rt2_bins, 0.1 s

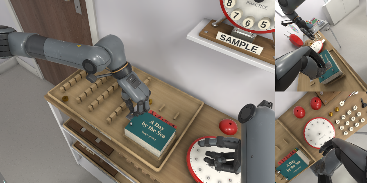R 533 -314 168, -28 81 -52, 16 -50 -85, 45, tips 17 16 123, 26 78 125, 6 78 124, -13 40 66. L 506 -59 151, 0 1 -100, -13 99 1, 5, tips 16 -36 123, 24 -57 123, 6 -59 125, -14 -42 57. Base. Camera 193 -340 727, 50 43 -75, 67 -74 2

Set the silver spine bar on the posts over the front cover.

0 128 128 128 128 128 128 135 128 128 128 128 128 128 128 128 128 128 128 128 127 128 123 128 128 128 255 128 128 128 128 128 128 128 128 128 128 128 128 128 128 128
